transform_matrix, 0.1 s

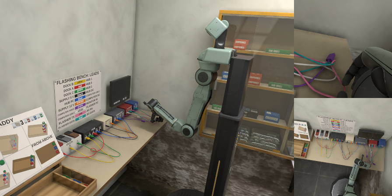R 501 -168 27, 26 -9 -96, -33 -94 0, 5, tips 22 39 129, 24 73 131, 8 52 89, -13 48 80. Base. Camera -286 1391 817, 47 -83 -31, -85 -51 7
matrix: 0.907 -0.331 0.260 0.501 -0.319 -0.943 -0.092 -0.168 0.276 0.000 -0.961 0.027; gripper: 0.005; thumb: 0.022 0.039 0.129; index: 0.024 0.073 0.131; middle: 0.008 0.052 0.089; ring: -0.013 0.048 0.080
base: 0.000 0.000 0.000

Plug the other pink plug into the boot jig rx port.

matrix: 0.907 -0.331 0.261 0.501 -0.319 -0.944 -0.091 -0.168 0.276 -0.001 -0.961 0.027; thumb: 0.023 0.040 0.129; middle: 0.008 0.053 0.089
